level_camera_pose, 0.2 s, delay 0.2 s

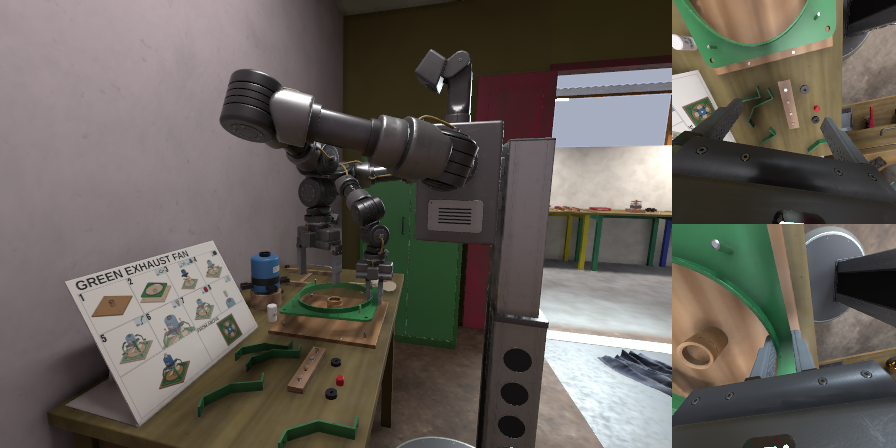R 124 381 973, 2 100 -2, 96 -3 -26, 23. L -43 243 793, 1 100 0, 75 -1 -66, 110. Base. Camera 459, 0 14 99, 100 0 0
R531595493502600498596497474023 L489561448501600500575499434110 B500500500

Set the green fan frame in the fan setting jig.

R531603494500600499596500473000
